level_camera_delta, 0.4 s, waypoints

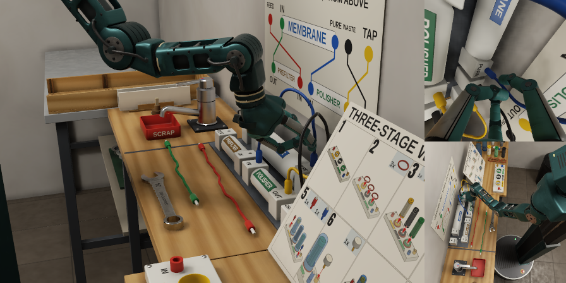R 180 417 1095, 75 64 15, 63 -77 10, 16, tips 0 17 130, 14 8 152, -14 8 152. Base. Camera 538, -1 34 94, 100 3 0

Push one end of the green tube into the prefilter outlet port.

R433439485501502498499t500500499i501500499m500500500 B500500500
